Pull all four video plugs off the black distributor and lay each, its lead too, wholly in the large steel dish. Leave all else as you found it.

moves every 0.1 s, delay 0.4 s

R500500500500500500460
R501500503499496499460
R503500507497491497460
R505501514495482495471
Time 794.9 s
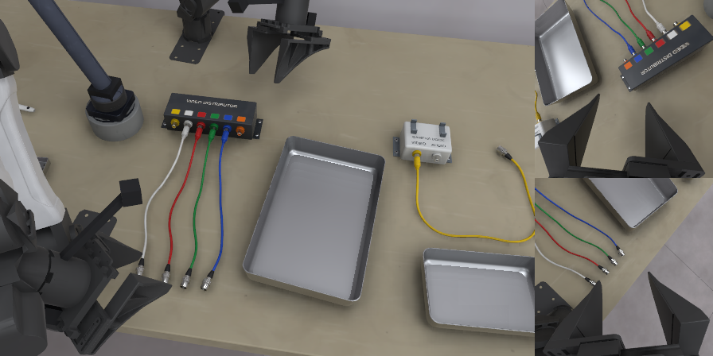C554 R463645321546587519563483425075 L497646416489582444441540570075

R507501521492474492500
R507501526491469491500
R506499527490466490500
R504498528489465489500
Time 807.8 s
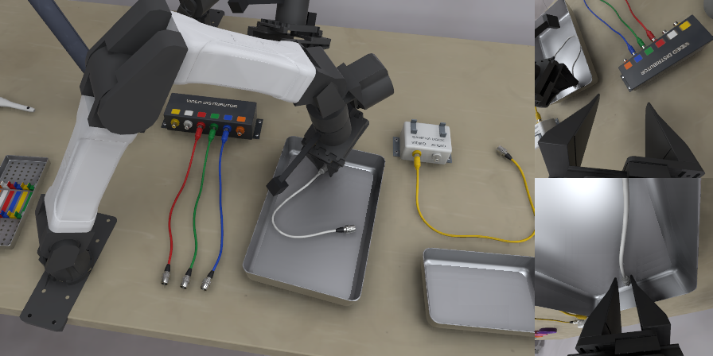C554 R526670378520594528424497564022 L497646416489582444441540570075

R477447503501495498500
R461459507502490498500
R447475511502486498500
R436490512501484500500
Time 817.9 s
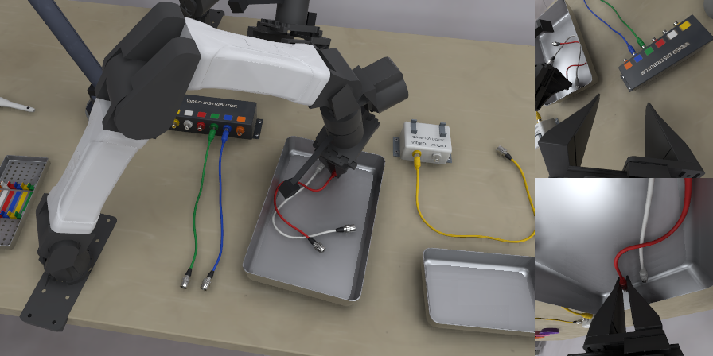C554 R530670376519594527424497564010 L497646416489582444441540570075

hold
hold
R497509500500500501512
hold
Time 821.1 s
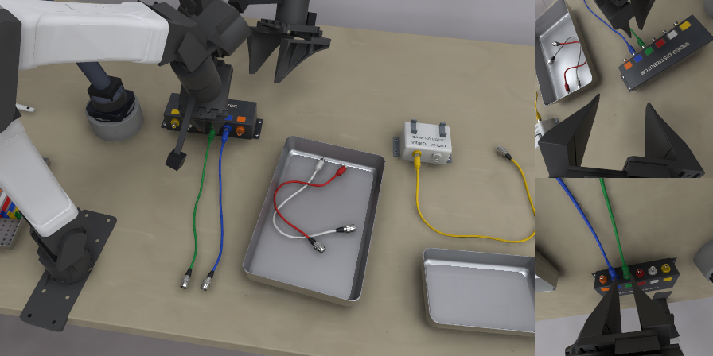C554 R474658391504592539402496519022 L497646416489582444441540570075

R499519506
R499520507
R500518507
R500516507
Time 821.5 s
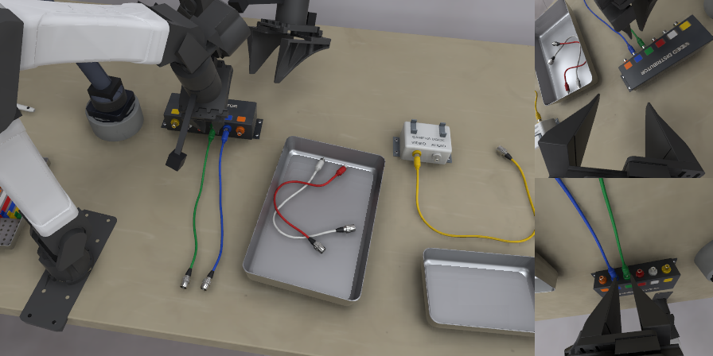C554 R474659391504592539402496519022 L497646416489582444441540570075

R500512505
hold
hold
hold
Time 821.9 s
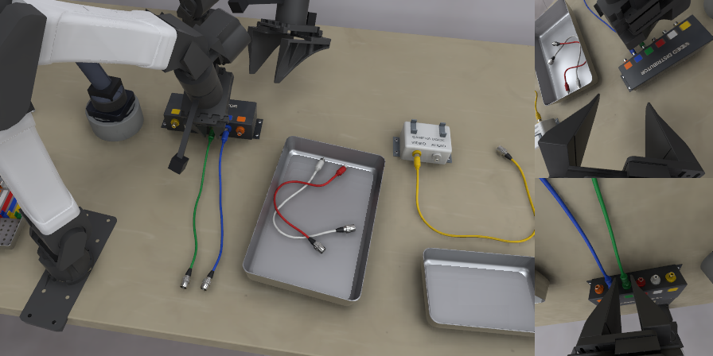C554 R474665393503593537402495519022 L497646416489582444441540570075

R499503500499500500478
R500503500
hold
hold
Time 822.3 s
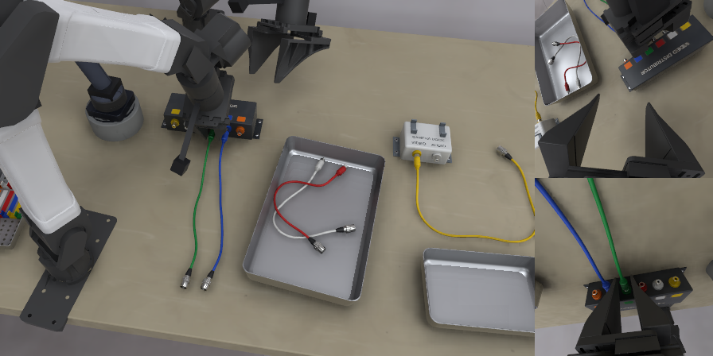C554 R474667394503593538402495519022 L497646416489582444441540570075

R500503499
R499504496498501501500
R493506486493501503500
R477511455479503509500
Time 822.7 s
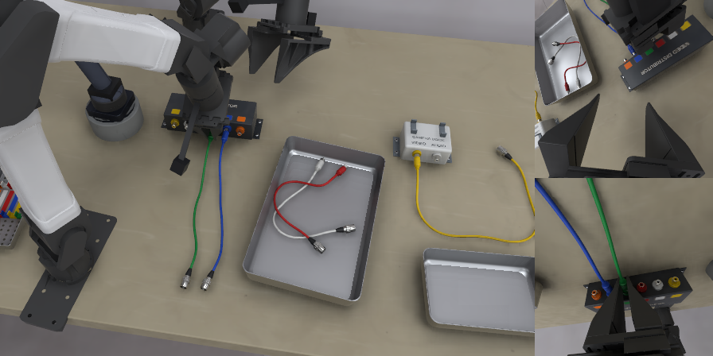C554 R474667394503593536402496520010 L497646416489582444441540570075

R459513419463505517500
R439508384447505525500
R428500365440505529500
R443493396457504522500
R472481459490501511500
R517458519526497490500
R532445526536496482500
R526454515527496485500
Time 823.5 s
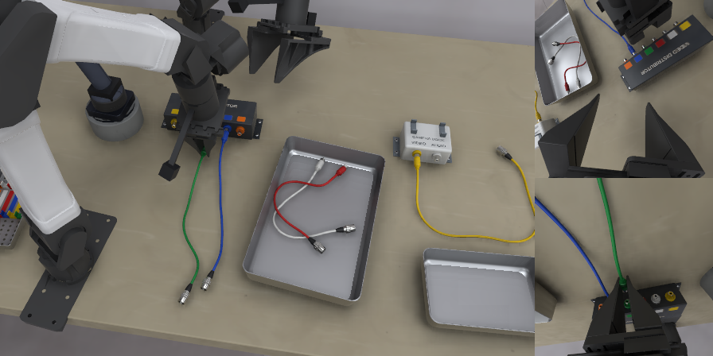C554 R468669376495599510404493526010 L497646416489582444441540570075

hold
hold
hold
hold
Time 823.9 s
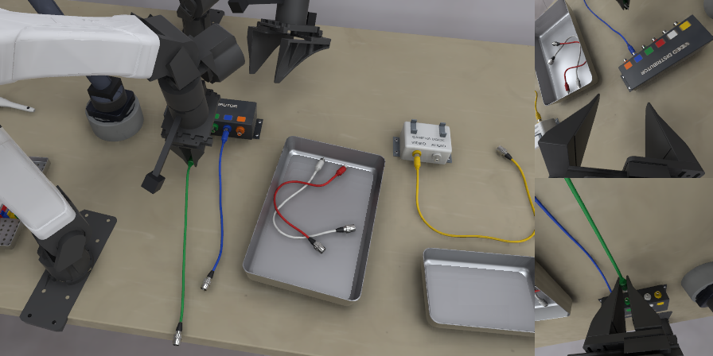C554 R469655373500596528403494522010 L497646417489582444441540570075

R505494507
hold
hold
hold
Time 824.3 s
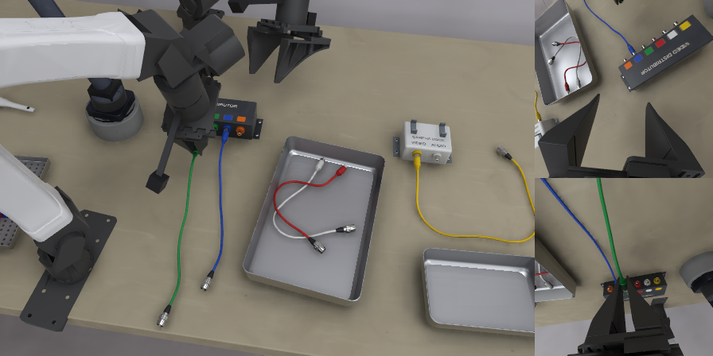C554 R470654375501594534402494520010 L497646416489582444441540570075

hold
hold
hold
R503492495503502497500
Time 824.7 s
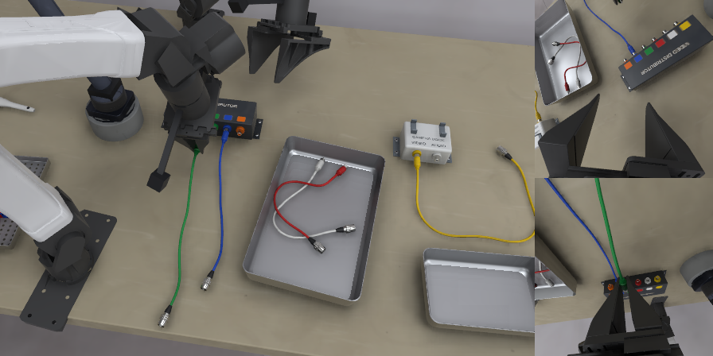C554 R470653376502594534402494520010 L497646416489582444441540570075

R503486484502504495500
R501479469502506494500
R499474456502507493500
R498469446501508492500
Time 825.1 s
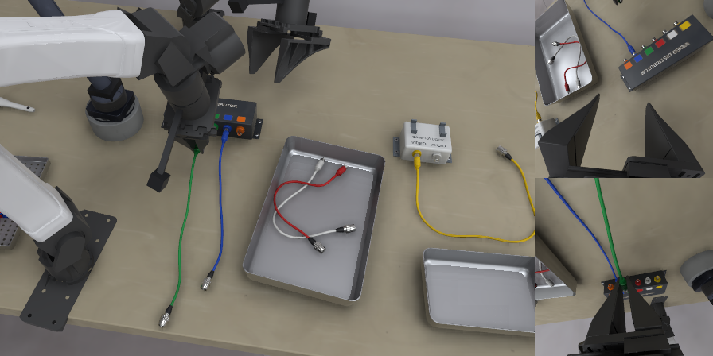C554 R470653375502594534402495520010 L497646416489582444441540570075

R496464443500508490500
R496462442497509489500
R497459442495509486500
R499457445491510485500
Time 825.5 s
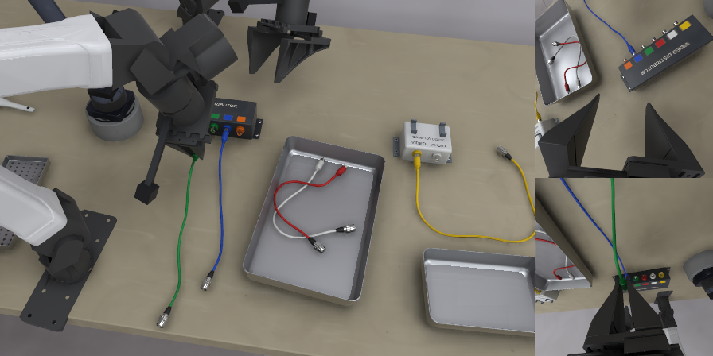C554 R472645365512592537404502527010 L497646416489582444441540570075

R499456449488511485500
R499457455485511487500
R498458460483511488500
R499457468483511488500
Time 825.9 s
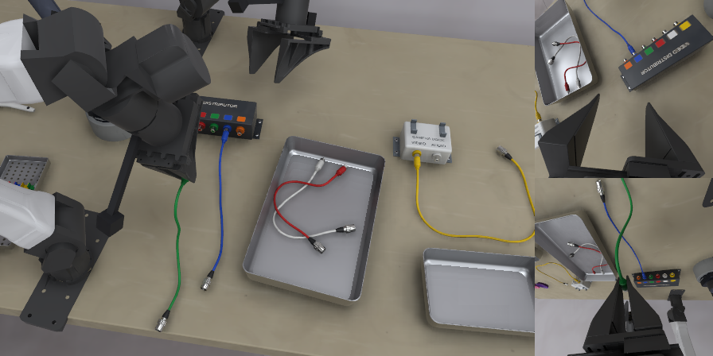C554 R471633345529590531409517537010 L497646416489582444441540570075

R501455475485512487500
R506454485490510486500
R511453494495508485500
R518456503502506487500
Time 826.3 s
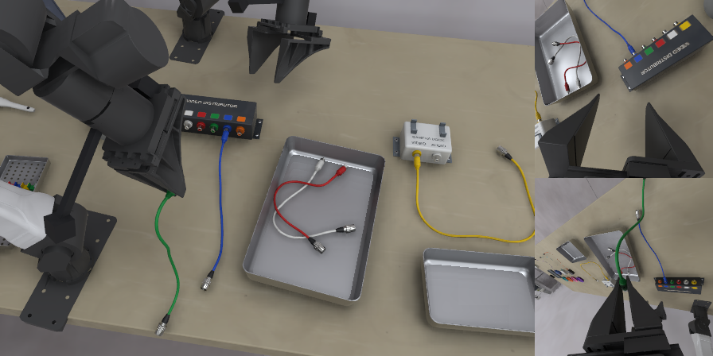C554 R471617329548587508420540544010 L497646416489582444441540570075

R524459509508504489500
R532464512512503492500
R540470517515501494500
R549476519516501496500
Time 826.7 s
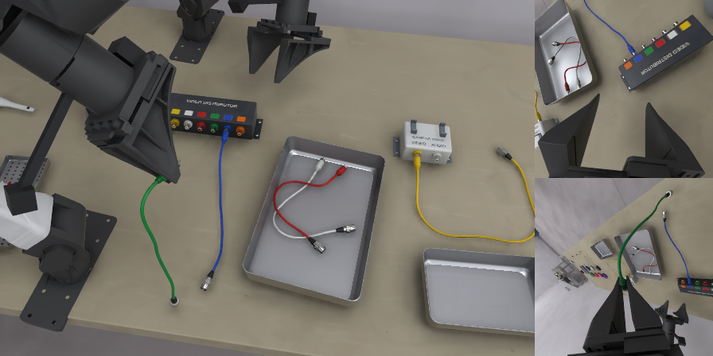C554 R475601326562579496432556548010 L497646416489582444441540570075

R557484522516502499500
R563491523515503500500
R564496522513504501500
R562501520511504502500
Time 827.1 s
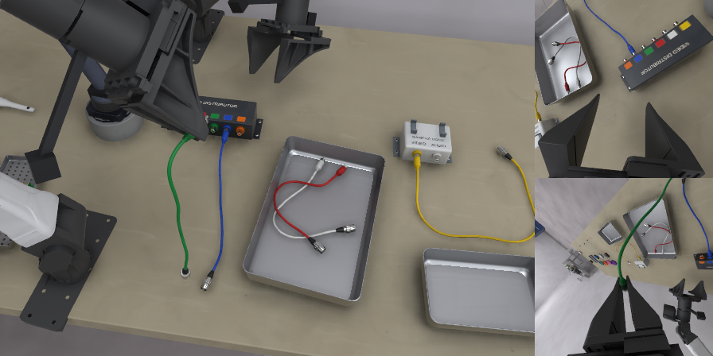C554 R485591331567574505438553557010 L497646416489582444441540570075

R558506518509504503500
R553512517507504503500
R547518517506503503500
R537525516505502503500
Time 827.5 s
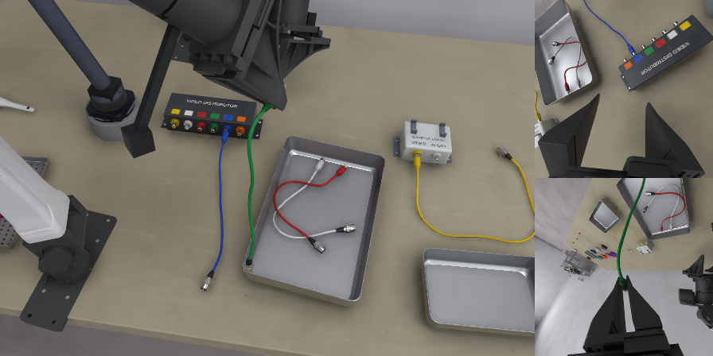C554 R505589339566573515439542567010 L497646416489582444441540570075

R529531513503501503500
R521538512502500504500
R515545514502499507500
R510553518502497512500
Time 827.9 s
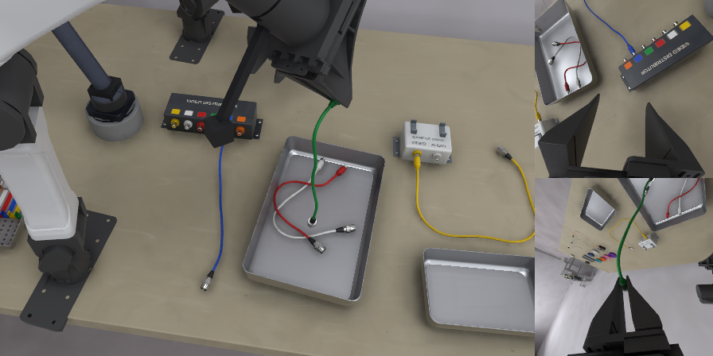C554 R521594344563575518440533573010 L497646416489582444441540570075

R506560523502495517500
R505563526502493519500
R505563529502493520500
R505564531501494518500
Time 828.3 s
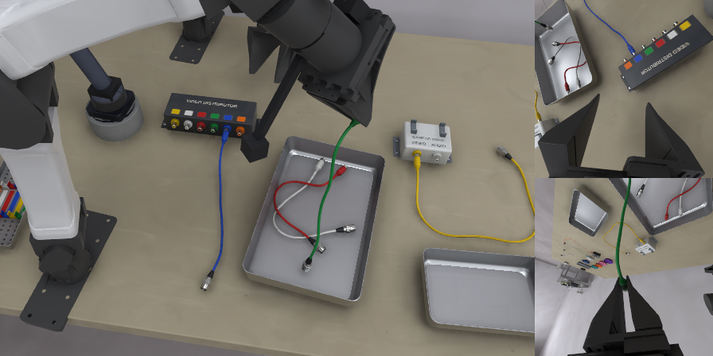C554 R528607348558579520438527574010 L497646416489582444441540570075

R506564534501495515500
R507562536500496512500
R507561537500497510500
R506561534500497509500
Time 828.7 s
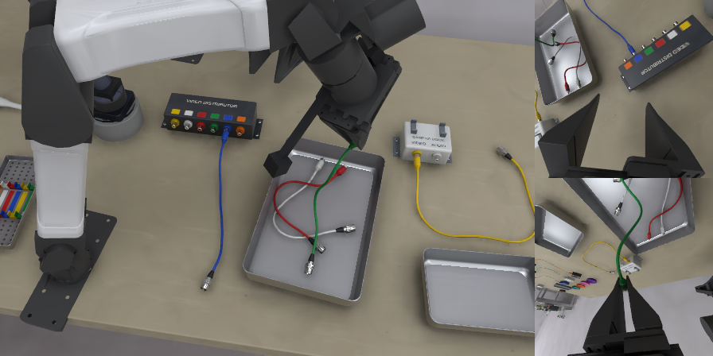C554 R530627357538589525429511569010 L497646416489582444441540570075

R504560529500498508500
R502556521
R500550515500499504500
R499541508
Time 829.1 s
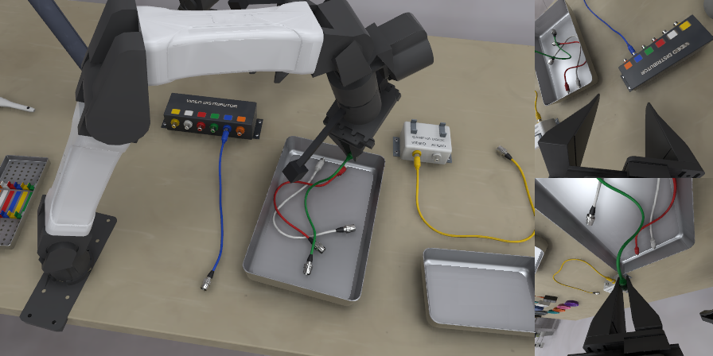C554 R533648368525593527425501566010 L497646416489582444441540570075

R499532504
R498520502
hold
hold
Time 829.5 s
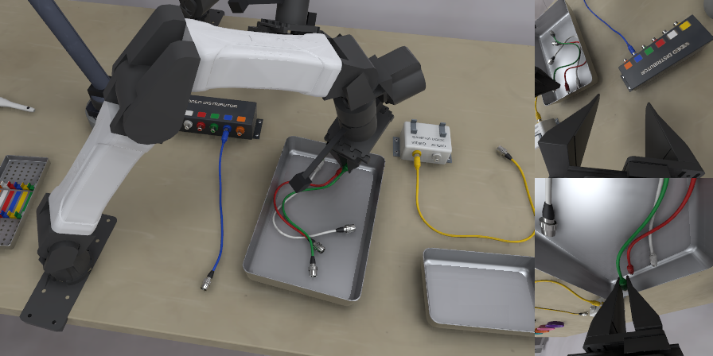C554 R534665375519594527424497565010 L497646416489582444441540570075

hold
hold
hold
R497509502500500501512
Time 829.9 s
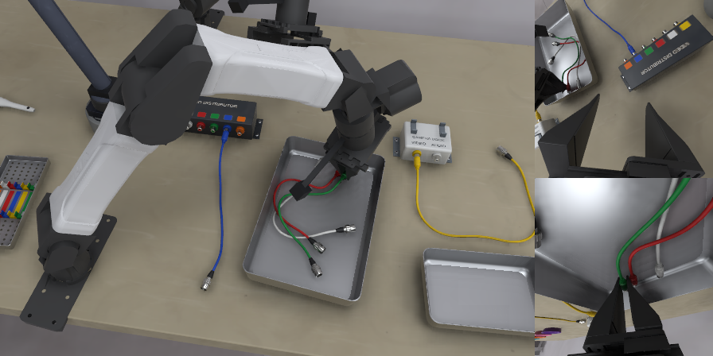C554 R534670375519594527424497565010 L497646416489582444441540570075

hold
hold
hold
R495506502
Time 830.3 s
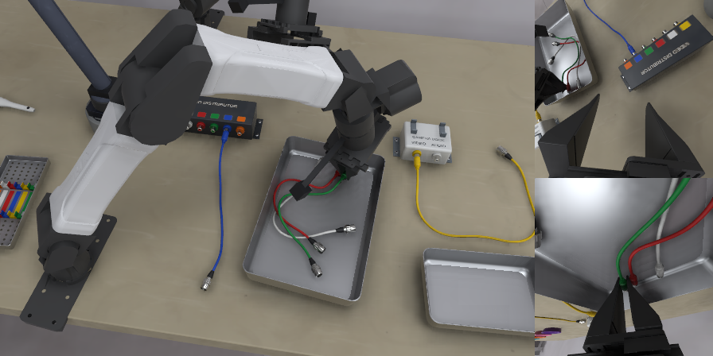C554 R534670375519594527424497565010 L497646416489582444441540570075

R495497501
R495484501
R495465502
R495450503501499500500
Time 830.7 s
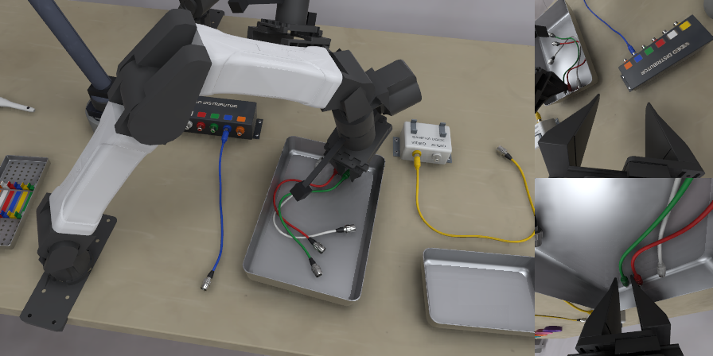C554 R535670375520594527424498565022 L497646416489582444441540570075

R485444506502497498500
R471451508502493498500
R457466510502488498500
R446482510502484499500
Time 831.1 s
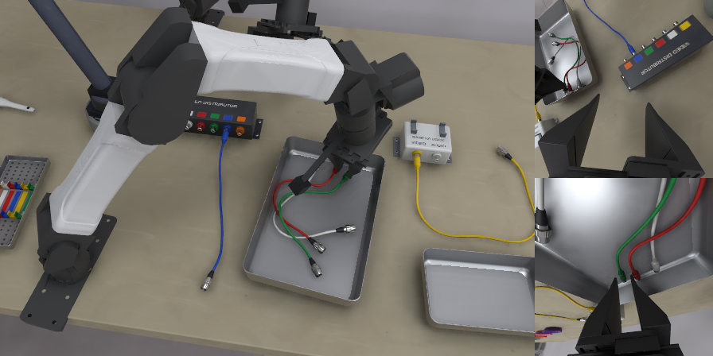C554 R533664375517595527424496565022 L497646416489582444441540570075

R436496511501483501500
R433501512502482501500
R433503513502482500500
R434502513502482500500
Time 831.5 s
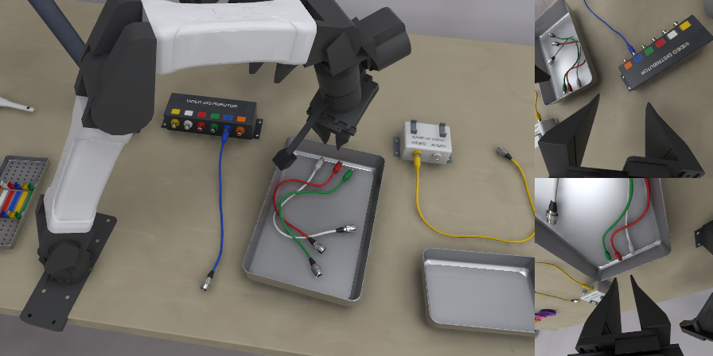C554 R524649378517594530418497557022 L497646416489582444441540570075

R436503512502482500500
R442507512502483500500
R453515514501487500500
R467522515
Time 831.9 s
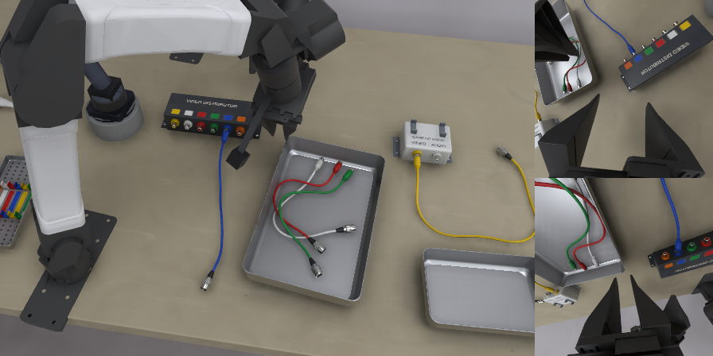C554 R502650382510593535408495538022 L497646416489582444441540570075

R481524514
R491520510500499500500
R497512506
hold
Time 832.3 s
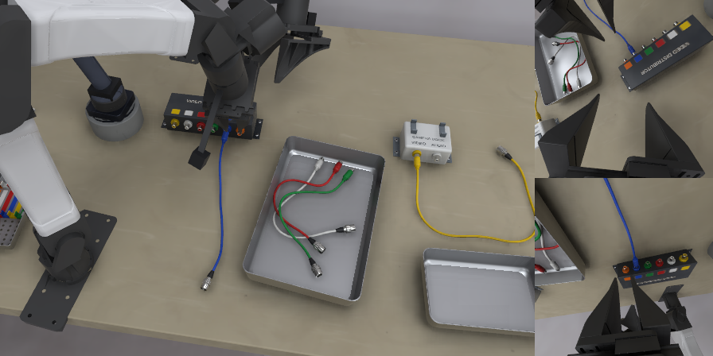C554 R483653387503592538402495521022 L497646416489582444441540570075

hold
hold
R499510502
R498516504498500500500
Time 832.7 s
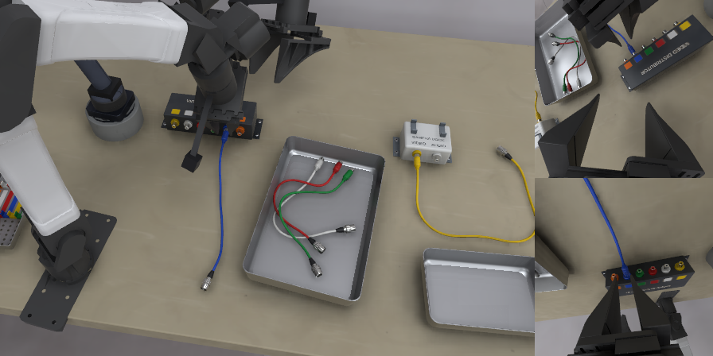C554 R480658390503592539402495520022 L497646416489582444441540570075

R499519505
R499518506
R501516506
R500515506
R500511504
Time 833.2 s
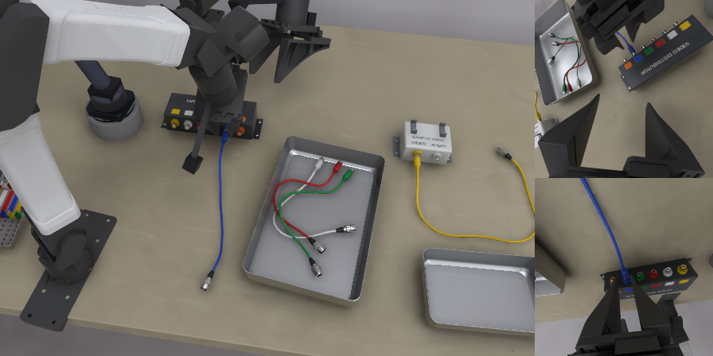C554 R480662391503593538402495519022 L497646416489582444441540570075

hold
hold
R499502499499500501500
hold
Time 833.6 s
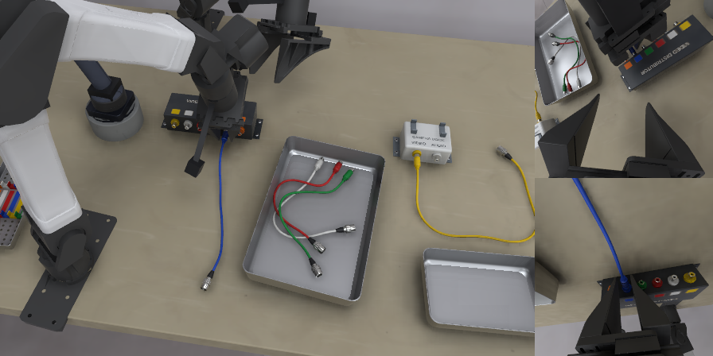C554 R480666393503593538402496519022 L497646416489582444441540570075

R499502500
R500501501500500500478
hold
hold
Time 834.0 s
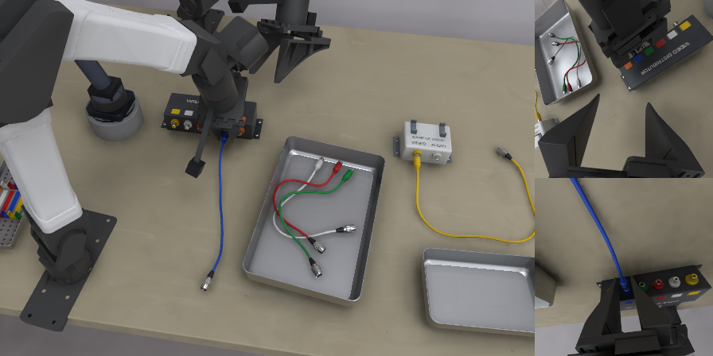C554 R480667393503593537402495520022 L497646416489582444441540570075

hold
R500501500
R499502498498500500500
R494503490495500502500
R480508459482503509500
R461511424466505516500
R441506392451505524500
R428498371441505529500
R442492399457505523500
R475481464492501510500
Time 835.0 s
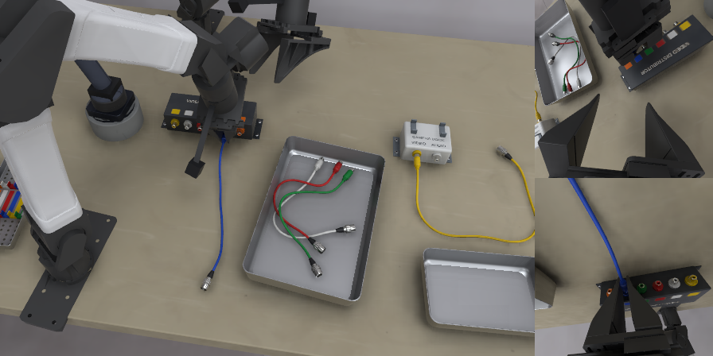C554 R480667392503593536402495520010 L497646416489582444441540570075

R520460521526496490500
R534447527536495482500
R528454514527496485500
R515473505
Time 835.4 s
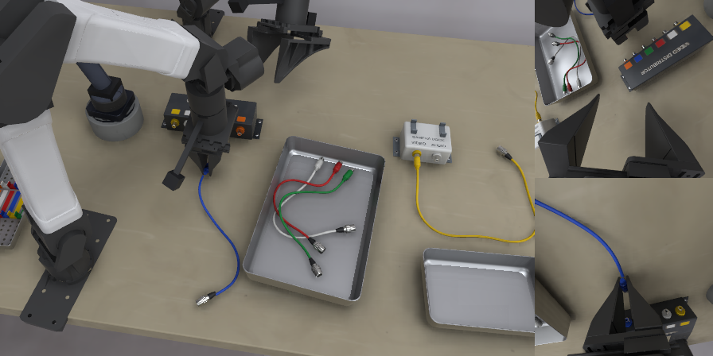C554 R469668370488599503405488528010 L497646416489582444441540570075

R505492501504499497500
hold
hold
R502494490500500497500
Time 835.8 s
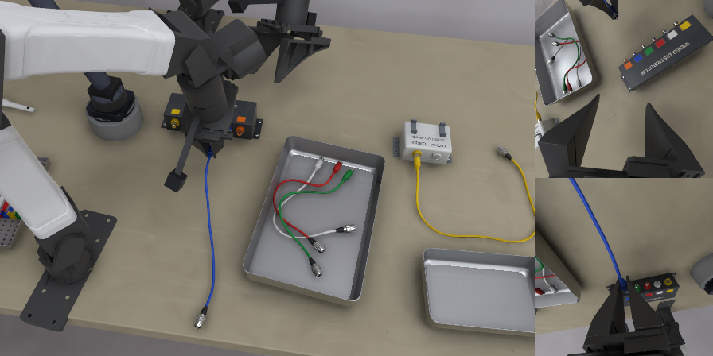C554 R476654376501594534402493521010 L497646417489582444441540570075

R503487479500501495500
R502479466501502494500
R502473457501503493500
R502469448501504491500
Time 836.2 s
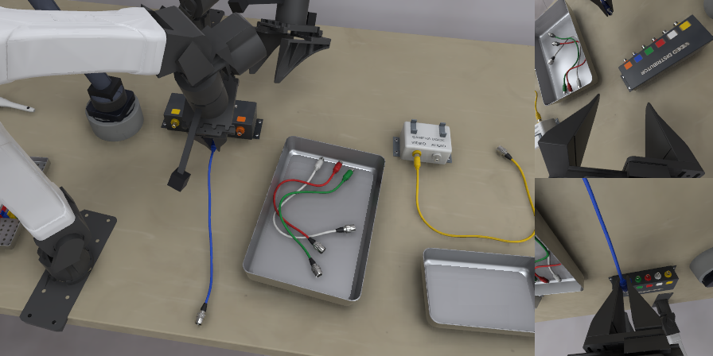C554 R477653376502593536402495520010 L497646416489582444441540570075

R502466444500505489500
R503461443498506487500
R504457444496506485500
R504454447492507484500
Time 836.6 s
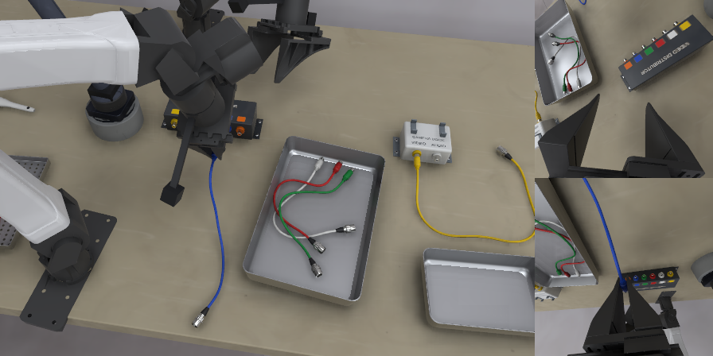C554 R479645365511592537403502522010 L497646416489582444441540570075

R503452450488508484500
R502452456485509485500
R503452462483509487500
R504452472484508488500
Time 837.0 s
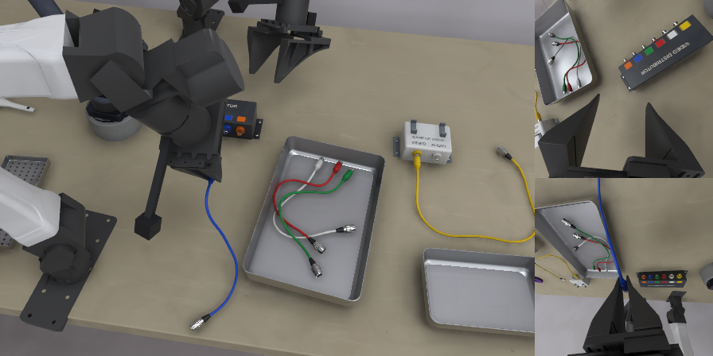C554 R481633346528590533406518529010 L497646416489582444441540570075

R505451480488508488500
R509452490495507488500
R514454499501507487500
R522459507507507489500
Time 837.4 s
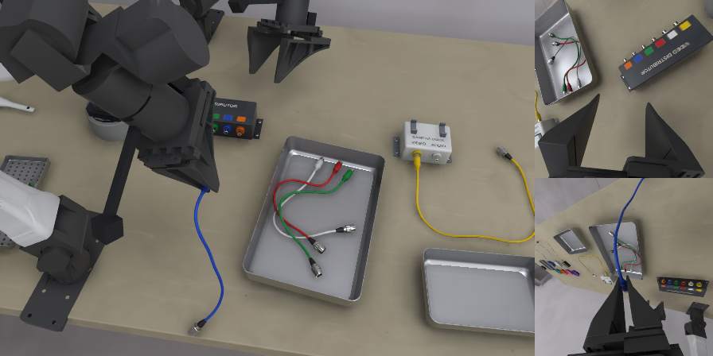C554 R482615330547587511415541533010 L497646416489582444441540570075

R527463512510507491500
R535469515512507494500
R541475519514507497500
R547483522515508498500
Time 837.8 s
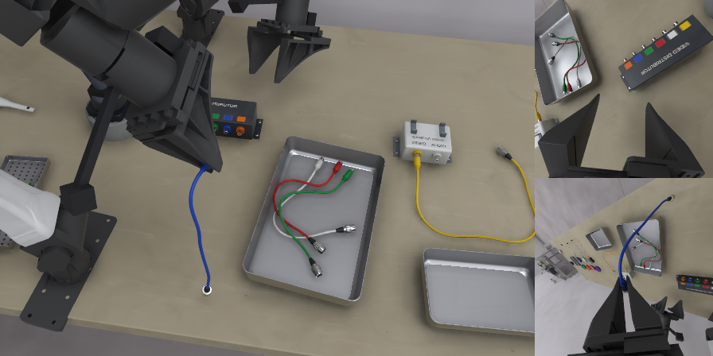C554 R486599329560580506425553540010 L497646416489582444441540570075

R550490525516509499500
R552499526515509501500
R552506525514508503500
R547513522511507504500
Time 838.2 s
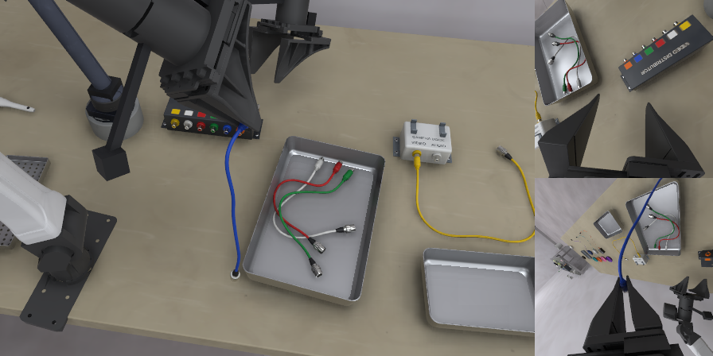C554 R498591333564576511431551552010 L497646416489582444441540570075

R540520519509506505500
R532526517507505504500
R526532514505504504500
R520538513504501506500
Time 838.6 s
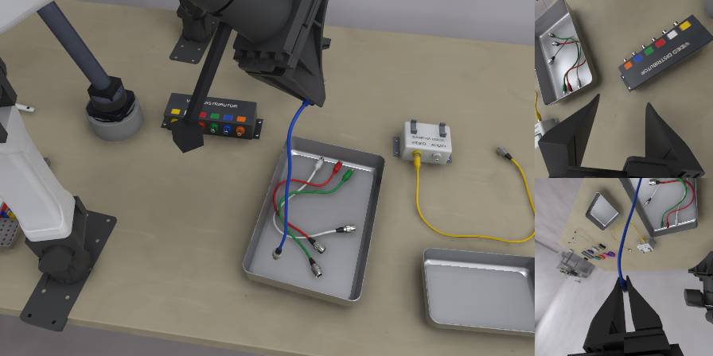C554 R514591341564575517437539567010 L497646416489582444441540570075

R516544514503499509500
R513553517502497513500
R510559522502495516500
R509562525502494518500
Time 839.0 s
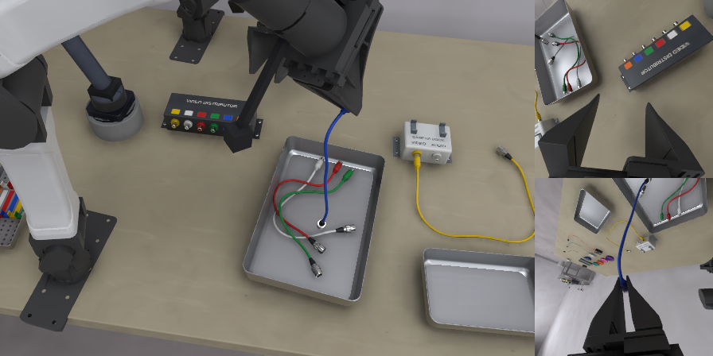C554 R525600346561577519439530573010 L497646416489582444441540570075

R510562527502494518500
R511563529501495516500
R513564530501496513500
R515563533501496511500
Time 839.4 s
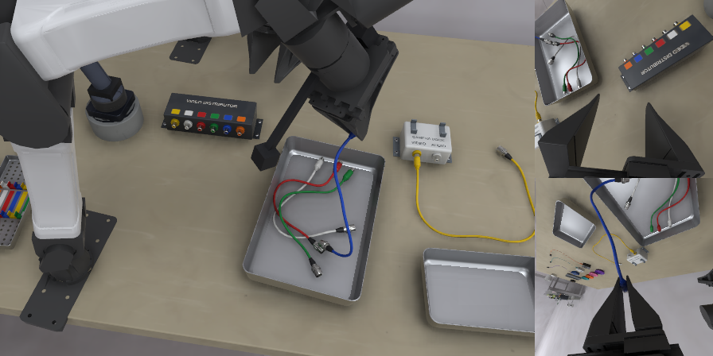C554 R529617352547585523432518571010 L497646416489582444441540570075

R515562534501497510500
R513561532500497509500
R510559528500498507500
R507554521
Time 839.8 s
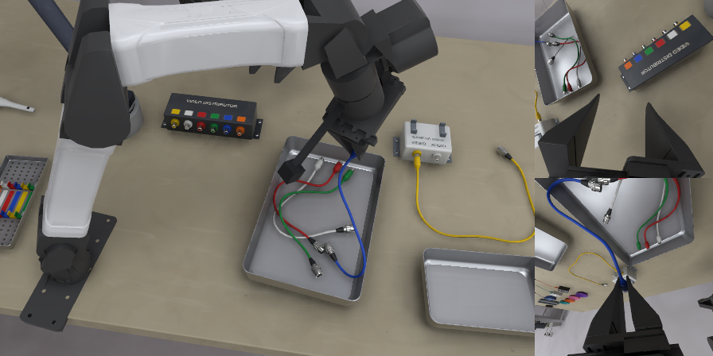C554 R533638361530592526426504568010 L497646416489582444441540570075

R504548514500499502500
R501540508
R499532505
R498521502
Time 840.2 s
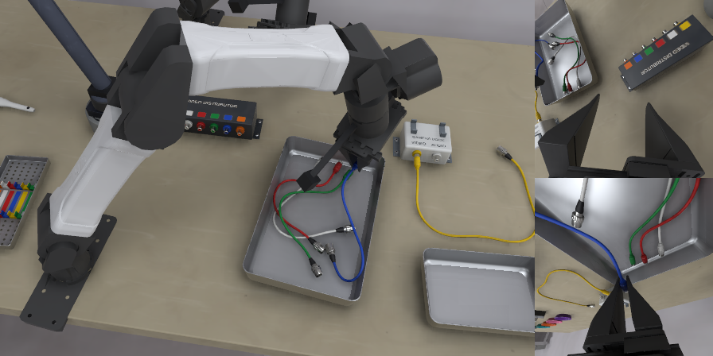C554 R537659371519594527424497565010 L497646416489582444441540570075

hold
R498511502500500502500
hold
R498511501
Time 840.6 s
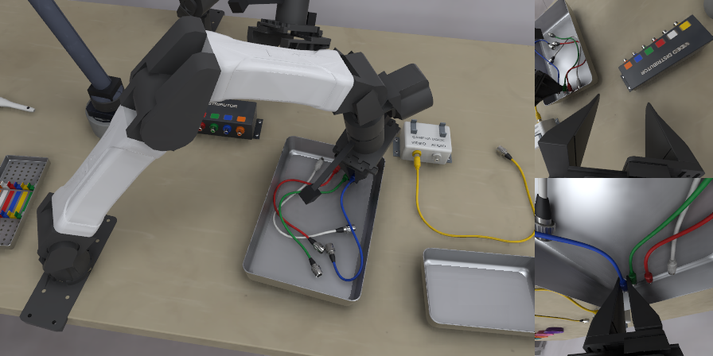C554 R538670374519594527424497565010 L497646416489582444441540570075

R498511501500500502516
hold
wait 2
R496510501
R496502501
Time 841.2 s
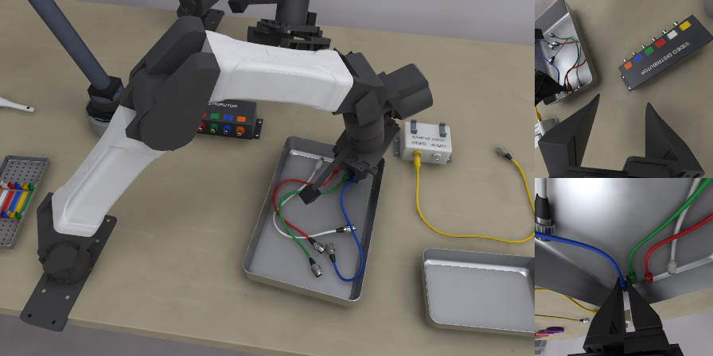C554 R538670373520594527424497565019 L497646416489582444441540570075

R496492500
R496476499500500502500
R496461499
R490450497500501499500
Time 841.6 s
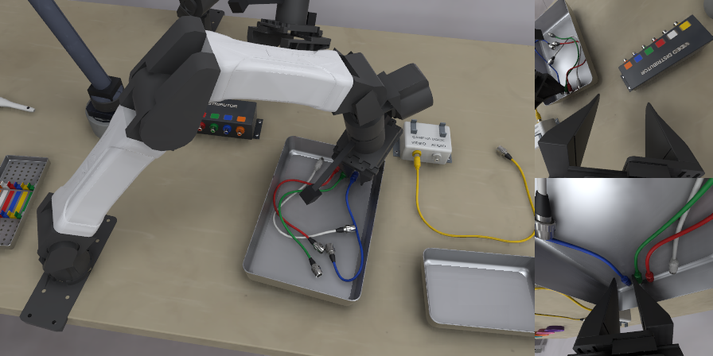C554 R538670374520594527424497565026 L497646416489582444441540570075

R483443495501503498500
R473445489501508497500
R464452488501513497500
R452463485500516499500
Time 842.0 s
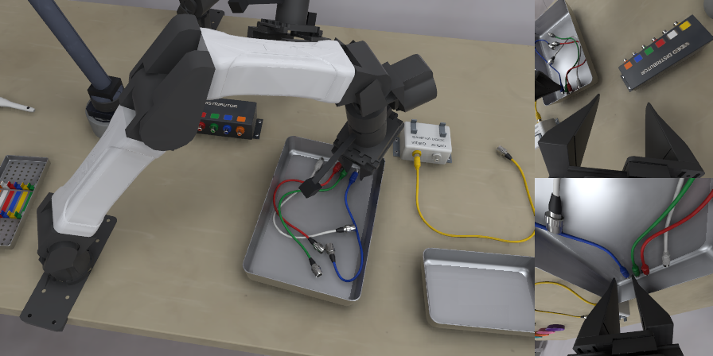C554 R537662373518595527424496565026 L497646416489582444441540570075

R446472482500517500500
R447477483500516500500
R451479486500515500500
R462483489500512500500
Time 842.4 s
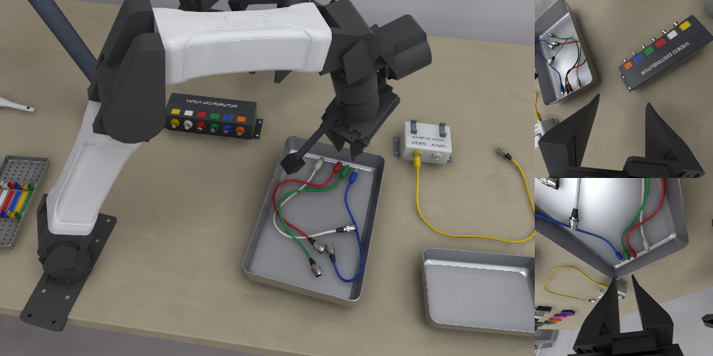C554 R530646370522594526429497570026 L497646416489582444441540570075

R472488492499508500500
R483494495
R491497498500502501500
R495499499
